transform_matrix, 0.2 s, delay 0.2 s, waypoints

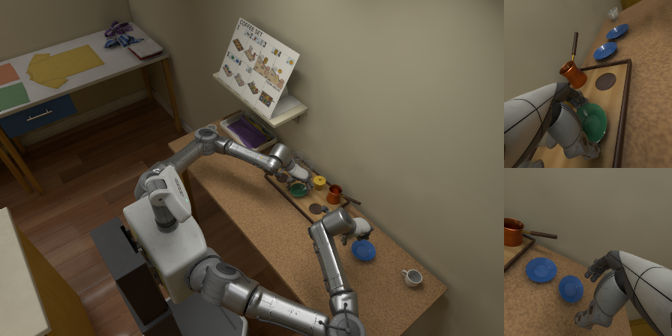R 626 -333 162, 5 -1 -100, 97 -26 5, 69, tips 12 8 134, 26 93 136, 7 93 135, -11 43 71. L 693 43 34, -4 4 -100, -68 73 6, 64, tips 12 -10 134, 27 -91 135, 7 -89 135, -11 -47 60. Base. Camera -116 -690 1360, 40 54 -74, 79 -61 -1
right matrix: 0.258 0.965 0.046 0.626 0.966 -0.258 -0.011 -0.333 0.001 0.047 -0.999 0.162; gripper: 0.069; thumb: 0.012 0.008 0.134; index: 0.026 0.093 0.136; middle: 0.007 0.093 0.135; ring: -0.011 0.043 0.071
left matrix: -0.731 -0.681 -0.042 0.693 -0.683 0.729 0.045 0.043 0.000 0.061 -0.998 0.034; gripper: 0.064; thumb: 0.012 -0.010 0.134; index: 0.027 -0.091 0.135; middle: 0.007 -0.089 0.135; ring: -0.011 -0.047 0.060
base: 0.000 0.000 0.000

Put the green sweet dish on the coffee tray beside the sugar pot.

right matrix: 0.259 0.965 0.048 0.626 0.966 -0.258 -0.010 -0.333 0.003 0.049 -0.999 0.162; ring: -0.011 0.044 0.070
left matrix: -0.731 -0.682 -0.036 0.693 -0.683 0.730 0.041 0.042 -0.001 0.055 -0.999 0.031; gripper: 0.050; thumb: 0.008 -0.022 0.133; index: 0.026 -0.084 0.135; middle: 0.006 -0.087 0.135; ring: -0.011 -0.046 0.061
base: 0.000 -0.001 0.000
